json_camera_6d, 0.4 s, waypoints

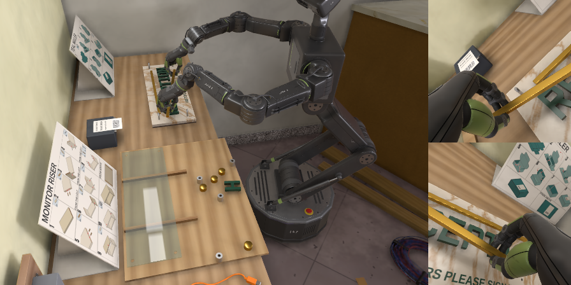R -198 -343 1768, -6 76 65, -100 -4 -4, 7, tips 15 36 124, 24 58 125, 6 58 125, -10 42 56, -22 42 51. L -197 -140 1533, -6 75 65, 100 4 4, 7, tips 15 -35 124, 24 -57 126, 7 -57 125, -10 -43 56, -22 -41 51. Base. Camera 984, 1 -76 -65
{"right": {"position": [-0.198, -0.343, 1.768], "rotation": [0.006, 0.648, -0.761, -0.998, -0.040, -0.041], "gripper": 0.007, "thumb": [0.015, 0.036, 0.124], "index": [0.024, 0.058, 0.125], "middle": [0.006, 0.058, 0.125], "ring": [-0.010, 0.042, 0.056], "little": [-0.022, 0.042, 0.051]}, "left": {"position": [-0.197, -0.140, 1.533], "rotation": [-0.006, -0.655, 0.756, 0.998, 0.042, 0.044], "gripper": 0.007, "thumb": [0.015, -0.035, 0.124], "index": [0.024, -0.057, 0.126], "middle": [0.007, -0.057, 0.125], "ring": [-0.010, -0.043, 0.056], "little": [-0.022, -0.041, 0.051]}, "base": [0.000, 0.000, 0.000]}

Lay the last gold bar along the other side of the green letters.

{"right": {"position": [-0.213, -0.404, 1.860], "rotation": [0.187, 0.635, -0.750, -0.981, 0.077, -0.180], "gripper": 0.000, "thumb": [0.017, 0.057, 0.117], "index": [0.022, 0.047, 0.122], "middle": [0.006, 0.049, 0.121], "ring": [-0.010, 0.043, 0.056], "little": [-0.022, 0.042, 0.051]}, "left": {"position": [-0.153, -0.206, 1.628], "rotation": [-0.187, -0.639, 0.746, 0.981, -0.076, 0.181], "gripper": 0.000, "thumb": [0.017, -0.054, 0.117], "index": [0.022, -0.047, 0.122], "middle": [0.006, -0.048, 0.121], "ring": [-0.011, -0.043, 0.055], "little": [-0.021, -0.041, 0.051]}, "base": [0.000, 0.000, 0.000]}
